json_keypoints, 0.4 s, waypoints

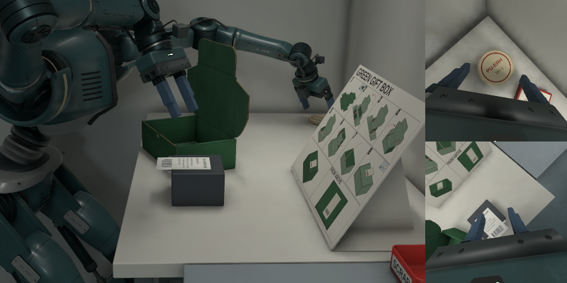R 382 -200 209, 47 -18 -87, -34 -94 1, 50. L 650 518 49, 33 37 -87, 74 -67 -1, 110. Base. Camera 646 -1252 487, -18 94 -30, 98 20 2
{"right": {"points": [326.0, -178.6, 313.3, 394.0, -166.8, 209.0, 370.1, -232.7, 209.6]}, "left": {"points": [610.2, 473.2, 152.5, 698.1, 474.4, 48.1, 601.9, 561.6, 48.9]}, "base": [0.0, 0.0, 0.000]}

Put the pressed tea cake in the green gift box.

{"right": {"points": [326.8, -178.0, 313.3, 394.3, -166.1, 208.7, 370.8, -232.2, 209.6]}, "left": {"points": [623.0, 486.5, 118.2, 709.7, 489.1, 14.1, 616.8, 574.0, 14.9]}, "base": [0.1, 0.2, -0.001]}
